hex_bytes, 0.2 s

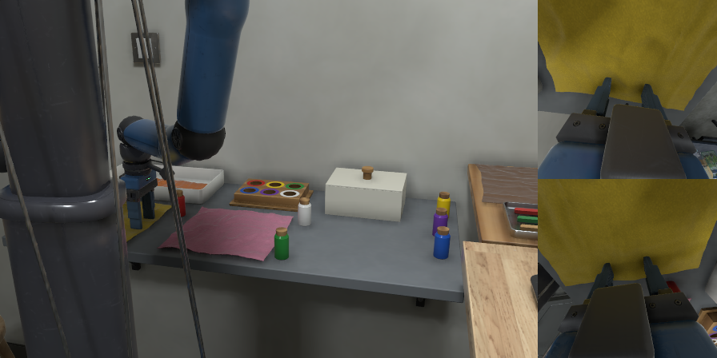R -321 546 1292, 0 100 0, 28 0 96, 56. L -507 544 1345, -1 100 0, -28 0 -96, 56. Base. Camera 1360, 0 33 95, 100 1 0

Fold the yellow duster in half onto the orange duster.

8007FA804800800800681801801824800800800686800800800
